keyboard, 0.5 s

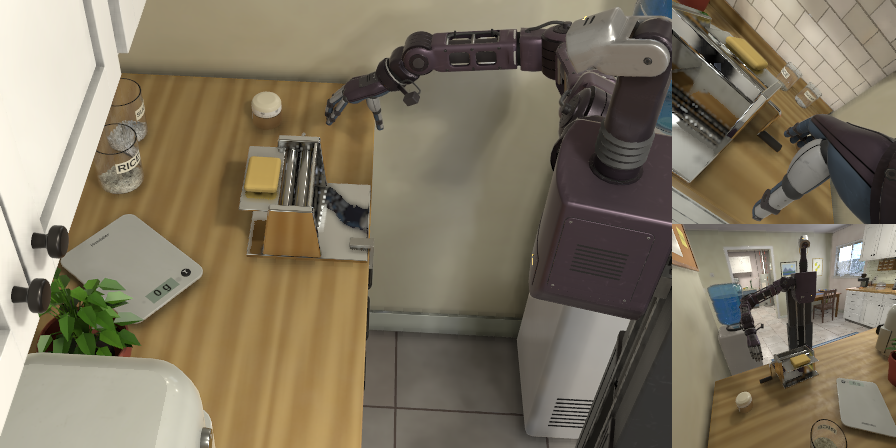R 56 1223 1408, -11 99 1, -99 -11 6, 81, tips 12 -10 103, 18 89 104, 3 89 106, -11 89 103, -24 87 86. Camera 1335, 1 73 68, 100 -2 0

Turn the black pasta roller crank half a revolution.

> d5 r21 s1
